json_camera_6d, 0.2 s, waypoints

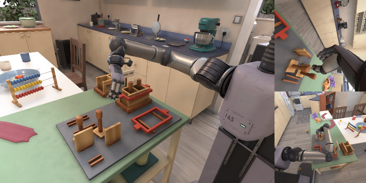R -98 12 619, -40 87 29, 43 46 -78, 28, tips 13 19 104, 18 59 105, 3 60 105, -10 60 102. Base. Camera 514, 5 -87 -48
{"arm": {"position": [-0.098, 0.012, 0.619], "rotation": [0.809, 0.186, 0.558, 0.431, 0.460, -0.777], "gripper": 0.028, "thumb": [0.013, 0.019, 0.104], "index": [0.018, 0.059, 0.105], "middle": [0.003, 0.060, 0.105], "ring": [-0.010, 0.060, 0.102]}, "base": [0.000, 0.000, 0.000]}

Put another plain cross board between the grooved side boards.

{"arm": {"position": [-0.090, 0.067, 0.590], "rotation": [0.713, 0.106, 0.693, 0.602, 0.416, -0.682], "gripper": 0.028, "thumb": [0.013, 0.019, 0.104], "index": [0.018, 0.059, 0.105], "middle": [0.003, 0.060, 0.105], "ring": [-0.010, 0.061, 0.102]}, "base": [0.000, 0.000, 0.000]}
